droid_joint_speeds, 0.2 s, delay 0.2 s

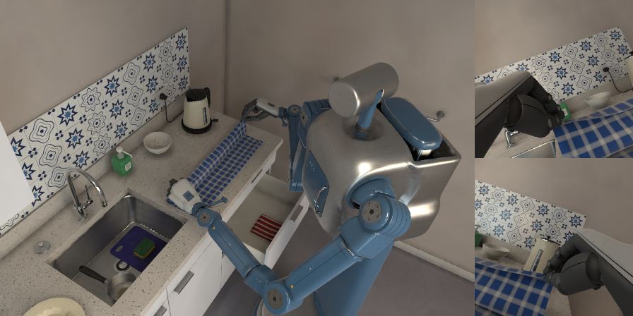R joints -2 7 105 97 84 -79 -60, 183 -850 1060, 75 -22 -63, 48 -47 74, 0, tips 22 60 176, 34 70 177, 8 68 177, -15 61 80, -31 59 72. L joints 33 2 -69 83 -19 -8 64, 624 -404 1057, 25 -75 -61, -46 46 -76, 0, tips 21 -59 176, 34 -68 177, 9 -69 178, -14 -61 79, -31 -59 72. Torso joints 607. Camera 726 867 2432, -21 -70 -68, -97 25 5

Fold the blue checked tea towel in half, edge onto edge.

[0.00, -0.13, 0.16, -0.19, 0.31, -0.14, -0.42, 1.00, 0.000, 0.000, 0.000, 0.000, 0.000, 0.000, 0.000, 0.000, 0.000, 0.000, 0.000, 0.000, 0.000, 0.000, 0.000, -0.44, 0.02, 0.32, -0.01, -0.24, 0.41, -0.20, 1.00, 0.000, 0.000, 0.000, 0.000, 0.000, 0.000, 0.000, 0.000, 0.000, 0.000, 0.000, 0.000, 0.000, 0.000, 0.000, 0.002]
